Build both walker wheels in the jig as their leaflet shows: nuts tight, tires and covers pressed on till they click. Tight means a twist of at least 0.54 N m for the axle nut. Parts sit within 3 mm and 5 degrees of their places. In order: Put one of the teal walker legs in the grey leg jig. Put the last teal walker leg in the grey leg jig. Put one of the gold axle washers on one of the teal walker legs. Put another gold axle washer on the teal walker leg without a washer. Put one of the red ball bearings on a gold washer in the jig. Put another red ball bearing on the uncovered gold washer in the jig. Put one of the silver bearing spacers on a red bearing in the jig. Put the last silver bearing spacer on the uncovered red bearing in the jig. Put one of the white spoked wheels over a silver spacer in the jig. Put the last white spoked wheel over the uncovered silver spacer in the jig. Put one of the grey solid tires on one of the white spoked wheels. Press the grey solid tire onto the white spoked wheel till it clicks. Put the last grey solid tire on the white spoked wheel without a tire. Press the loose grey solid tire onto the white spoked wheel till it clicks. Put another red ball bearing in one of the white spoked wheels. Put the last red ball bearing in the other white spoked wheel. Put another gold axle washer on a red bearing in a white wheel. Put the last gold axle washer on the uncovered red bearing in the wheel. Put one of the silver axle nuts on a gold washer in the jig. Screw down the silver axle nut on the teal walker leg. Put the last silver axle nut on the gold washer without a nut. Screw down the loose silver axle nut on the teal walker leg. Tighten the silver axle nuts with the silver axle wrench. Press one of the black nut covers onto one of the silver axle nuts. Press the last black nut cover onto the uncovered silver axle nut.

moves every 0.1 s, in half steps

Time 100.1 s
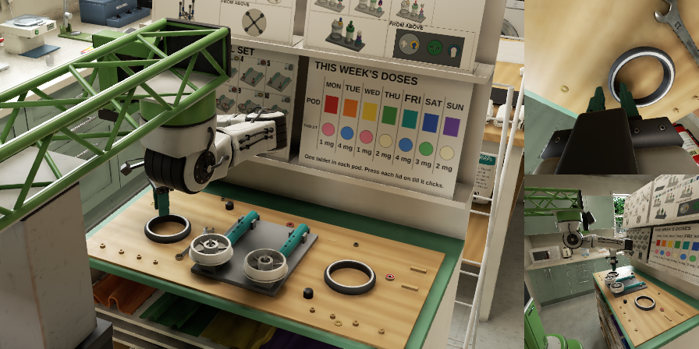C528 R431755666500600500540500409029e502677629

R500528497500500500471
R501516499
hold
hold
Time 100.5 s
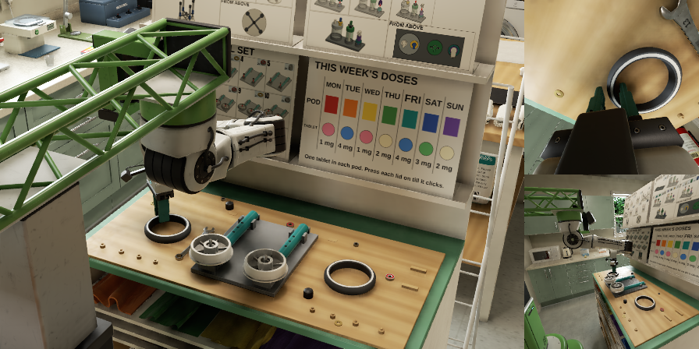C528 R431759666500600500540500409029e501679628

R500500500
hold
hold
hold
